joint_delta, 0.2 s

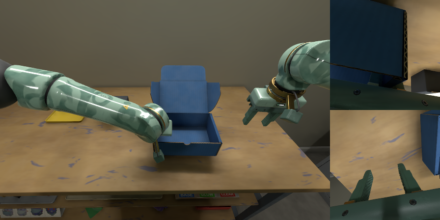R joints 107 61 -82 113 125 -114 95, 517 -294 146, 18 -1 -98, 10 100 0, 50. L joints 117 16 -115 112 80 -85 130, 550 33 60, 58 -1 -81, 2 100 0, 9. Torso joints 211. Base. Head 0 40. Camera 209 0 453, 76 0 -64, 0 -100 0

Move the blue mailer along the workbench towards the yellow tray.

R499500500499500500499500 L499500500500498501500498 B509561457 E499500
